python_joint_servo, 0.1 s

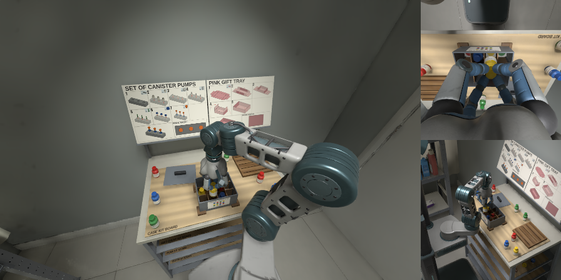R joints 29 -64 -22 127 0 75 -11, 388 47 185, 0 0 -100, 70 72 0, 18, tips 0 -18 156, 18 0 157, 0 19 157, -19 0 156. Torso joints 578. Base. Camera 25 144 704, 78 -18 -60, -22 -97 0
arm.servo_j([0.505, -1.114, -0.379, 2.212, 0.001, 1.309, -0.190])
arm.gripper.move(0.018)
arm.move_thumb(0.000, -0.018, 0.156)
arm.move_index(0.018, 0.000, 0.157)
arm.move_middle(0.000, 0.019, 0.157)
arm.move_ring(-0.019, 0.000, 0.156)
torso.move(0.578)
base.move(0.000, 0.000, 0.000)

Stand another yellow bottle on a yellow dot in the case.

arm.servo_j([0.514, -1.116, -0.377, 2.284, -0.015, 1.218, -0.181])
arm.gripper.move(0.003)
arm.move_thumb(0.000, -0.006, 0.150)
arm.move_index(-0.002, 0.000, 0.146)
arm.move_middle(0.000, -0.002, 0.146)
arm.move_ring(0.002, 0.000, 0.145)
